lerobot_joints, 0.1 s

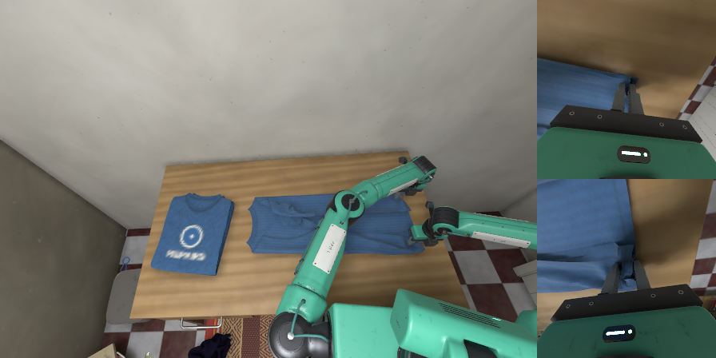R joints 96 55 -112 126 -96 70 65, 445 -220 15, 0 8 -100, 11 -99 -8, 27. L joints 86 -20 -102 38 -86 84 64, 649 -193 16, 0 7 -100, 10 -99 -7, 7. Torso joints 547. Base. Camera 57 242 1049, 53 11 -84, 9 -99 -8
{"right_j1.pos": 95.5, "right_j2.pos": 54.9, "right_j3.pos": -111.7, "right_j4.pos": 126.4, "right_j5.pos": -96.2, "right_j6.pos": 70.2, "right_j7.pos": 65.4, "right_grip.pos": 25, "left_j1.pos": 86.5, "left_j2.pos": -20.1, "left_j3.pos": -101.9, "left_j4.pos": 38.2, "left_j5.pos": -85.6, "left_j6.pos": 84.1, "left_j7.pos": 64.0, "left_grip.pos": 6, "t1.pos": 546.8, "forward.pos": 0.0, "left.pos": 0.0, "turn_left.pos": 0.0}

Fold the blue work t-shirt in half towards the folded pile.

{"right_j1.pos": 95.2, "right_j2.pos": 54.5, "right_j3.pos": -111.7, "right_j4.pos": 126.4, "right_j5.pos": -96.5, "right_j6.pos": 69.9, "right_j7.pos": 65.8, "right_grip.pos": 22, "left_j1.pos": 86.1, "left_j2.pos": -20.2, "left_j3.pos": -102.1, "left_j4.pos": 37.8, "left_j5.pos": -85.7, "left_j6.pos": 84.1, "left_j7.pos": 63.8, "left_grip.pos": 7, "t1.pos": 546.2, "forward.pos": 0.1, "left.pos": -0.2, "turn_left.pos": 0.0}
